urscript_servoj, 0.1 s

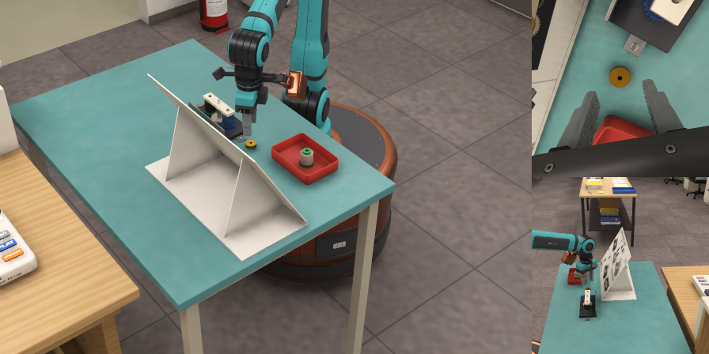R joints -7 -12 121 0 71 -99, 515 52 873, 0 0 -100, -96 -27 0, 48. Base. Camera 1883 824 2012, -68 -36 -64, -46 89 -1
servoj([-0.1150, -0.2084, 2.1058, -0.0019, 1.2410, -1.7302])
rq_move(144)
set_base([0.000, 0.000, 0.0000])

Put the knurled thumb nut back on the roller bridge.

servoj([-0.1178, -0.1997, 2.1279, -0.0021, 1.2114, -1.7865])
rq_move(137)
